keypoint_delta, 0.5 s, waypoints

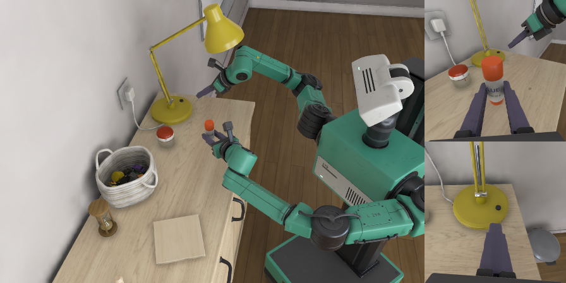R -82 837 1106, -69 67 29, 39 0 92, 0. L -43 827 869, -43 34 84, 89 0 45, 28. Camera 1717, -3 70 71, 100 4 0

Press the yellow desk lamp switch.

R466516516496494509502494516 L500500500492500496509500505
